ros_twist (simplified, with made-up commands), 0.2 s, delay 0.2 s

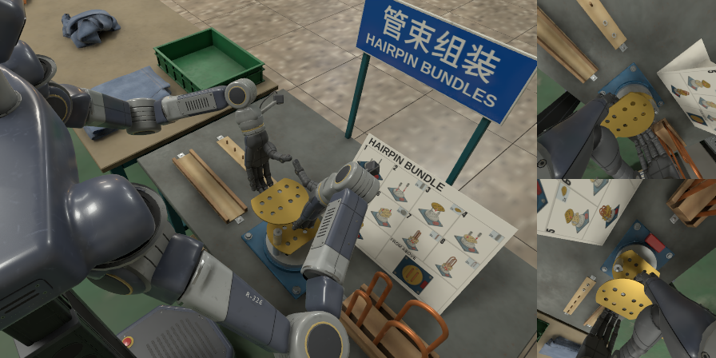R 490 -129 241, -1 95 -31, -7 -31 -95, 96, tips 15 -36 106, 21 130 107, 4 131 108, -13 131 104, -30 124 85. L 486 -80 241, -4 -95 -31, 6 -31 95, 96, tips 15 36 106, 21 -130 107, 4 -131 108, -13 -131 104, -30 -124 85. Base. Camera 71 -527 942, 42 50 -76, 77 -63 1

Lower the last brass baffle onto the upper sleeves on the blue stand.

right_twist: {linear: {x: 0.007, y: -0.087, z: -0.005}, angular: {x: 0.00, y: 0.00, z: 0.00}}
right_gripper: {position: 0.096}
right_thumb: {thumb_x: 0.000, thumb_y: 0.000, thumb_z: 0.000}
right_index: {index_x: 0.000, index_y: 0.000, index_z: 0.000}
right_middle: {middle_x: 0.000, middle_y: 0.000, middle_z: 0.000}
right_ring: {ring_x: 0.000, ring_y: 0.000, ring_z: 0.000}
right_little: {little_x: 0.000, little_y: 0.000, little_z: 0.000}
left_twist: {linear: {x: 0.005, y: -0.088, z: -0.007}, angular: {x: 0.00, y: 0.00, z: 0.00}}
left_gripper: {position: 0.096}
left_thumb: {thumb_x: 0.000, thumb_y: 0.000, thumb_z: 0.000}
left_index: {index_x: 0.000, index_y: 0.000, index_z: 0.000}
left_middle: {middle_x: 0.000, middle_y: 0.000, middle_z: 0.000}
left_ring: {ring_x: 0.000, ring_y: 0.000, ring_z: 0.000}
left_little: {little_x: 0.000, little_y: 0.000, little_z: 0.000}
cmd_vel: {linear: {x: 0.000, y: 0.000}, angular: {z: 0.00}}
